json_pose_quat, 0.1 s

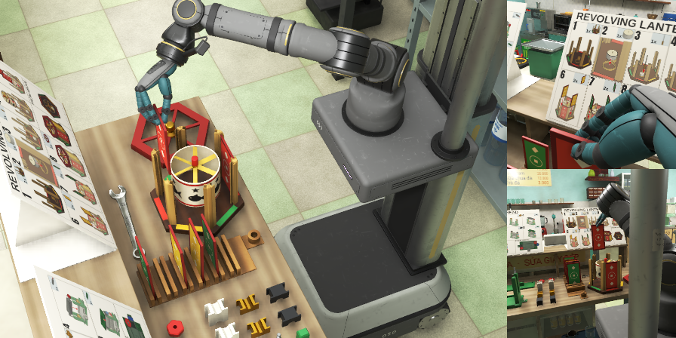R 591 45 338, 7 64 -77, 100 0 8, 1, tips 13 31 105, 18 44 106, 4 44 106. Base. Camera 826 1087 1507, -24 -57 -78, -93 37 1
{"arm": {"position": [0.591, 0.045, 0.338], "rotation": [0.213, -0.655, -0.673, -0.268], "gripper": 0.001, "thumb": [0.013, 0.031, 0.105], "index": [0.018, 0.044, 0.106], "middle": [0.004, 0.044, 0.106]}, "base": [0.000, 0.000, 0.000]}

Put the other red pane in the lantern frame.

{"arm": {"position": [0.598, 0.028, 0.323], "rotation": [0.213, -0.655, -0.673, -0.271], "gripper": 0.000, "thumb": [0.014, 0.037, 0.103], "index": [0.017, 0.041, 0.104], "middle": [0.004, 0.041, 0.104]}}
